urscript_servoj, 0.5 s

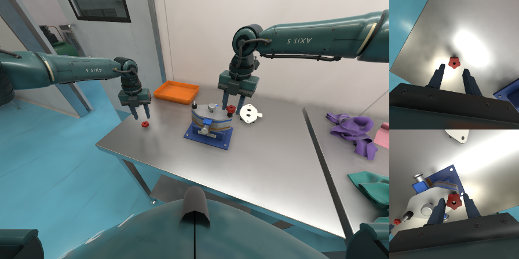R joints 116 28 -113 87 -67 82 85, 503 -134 158, 1 0 -100, -53 -85 0, 41. L joints 107 31 -122 69 -68 75 39, 573 239 66, -1 1 -100, 14 -99 -1, 42. Torso joints 366. Base. Head 0 45. Camera 111 0 436, 71 0 -70, 0 -100 0
servoj([2.0329, 0.4943, -1.9731, 1.5246, -1.1612, 1.4278, 1.4802]) # right
rq_move(159) # right
servoj([1.8592, 0.5328, -2.1319, 1.2042, -1.1800, 1.3059, 0.6835]) # left
rq_move(157) # left
set_torso([0.366])
set_base([0.000, 0.000, 0.0000])
set_head([0.0008, 0.7800])

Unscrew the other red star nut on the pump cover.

servoj([2.0105, 0.5003, -1.9438, 1.5209, -1.1794, 1.4461, 1.1857]) # right
rq_move(255) # right
servoj([1.8591, 0.5324, -2.1318, 1.2032, -1.1797, 1.3063, 0.6829]) # left
